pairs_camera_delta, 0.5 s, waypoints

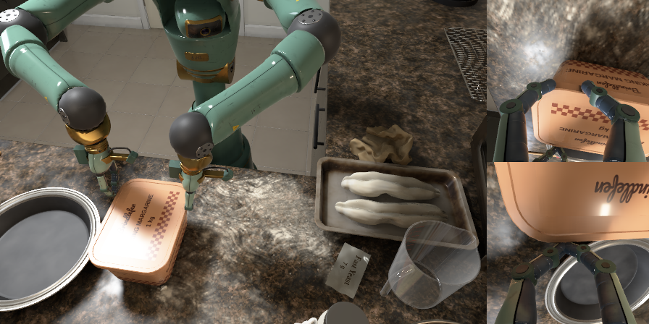R -240 54 656, 6 80 60, -8 60 -79, 0, tips 0 -5 96, 0 1 96. L -94 66 644, -13 60 79, -6 79 -61, 21, tips 0 17 97, 0 -15 97. Camera 612, -2 -67 -74

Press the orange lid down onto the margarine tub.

R: position x=+5 y=-10 z=-26 rotation rx=+0.1 ry=-0.3 rz=-0.4 grip=+1 thumb thumb_x=+0 thumb_y=+11 thumb_z=-6 index index_x=+0 index_y=-16 index_z=-10 | L: position x=+36 y=-19 z=-20 rotation rx=+0.0 ry=+0.1 rz=+0.5 grip=+23 thumb thumb_x=+0 thumb_y=+17 thumb_z=+0 index index_x=+0 index_y=-18 index_z=+0
